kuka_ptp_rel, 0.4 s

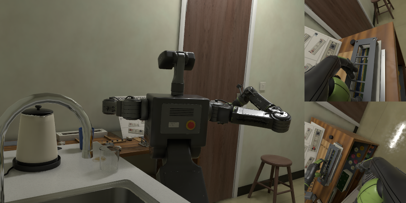R joints 97 126 -73 130 -46 79 -93, 237 -333 243, 14 95 -29, 50 -32 -81, 96, tips 15 -12 123, 21 106 124, 4 106 125, -13 107 122, -28 104 102. L joints 82 18 -90 109 50 -71 62, 433 -74 52, 0 0 -100, -82 58 0, 48, tips 6 -18 123, 24 -87 126, 9 -75 123, -10 -41 60, -22 -40 54. Torso joints 350. Base. Camera -1382 456 534, 96 -23 -14, -22 -97 6

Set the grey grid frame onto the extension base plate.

R: PTP_REL {A1 0.03, A2 0.19, A3 -0.28, A4 0.00, A5 -0.05, A6 -0.06, A7 -0.29}
L: PTP_REL {A1 -0.45, A2 -0.71, A3 -1.44, A4 -0.27, A5 -1.67, A6 -0.40, A7 3.04}
L: GRIP(90.2)
L: SET_thumb({thumb_x -0.9, thumb_y -6.7, thumb_z 2.1})
L: SET_middle({middle_x -0.6, middle_y 3.4, middle_z 1.6})
L: SET_ring({ring_x 0.1, ring_y 0.3, ring_z 1.1})
L: SET_little({little_x 1.0, little_y 1.9, little_z 4.3})
SET_torso({t1 1.0})
